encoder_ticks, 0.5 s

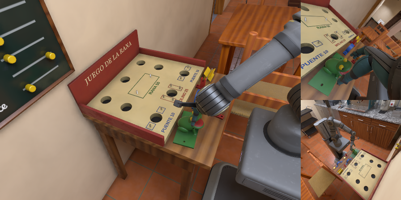R joints -22 2 12 133 -42 64 147, 353 62 119, 17 2 -99, 11 -99 0, 79, tips 13 -7 104, 18 85 105, 3 86 105. Torso joints 477. Base. Camera 258 495 623, 38 -60 -70, -88 -47 -8
1793,2074,2182,3560,1568,2775,3720,79,13,-7,104,18,85,105,3,86,105,477,0,0,2048

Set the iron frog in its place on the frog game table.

1805,2229,2148,3546,1457,2668,3826,63,13,1,105,18,79,105,3,80,105,477,0,0,2048
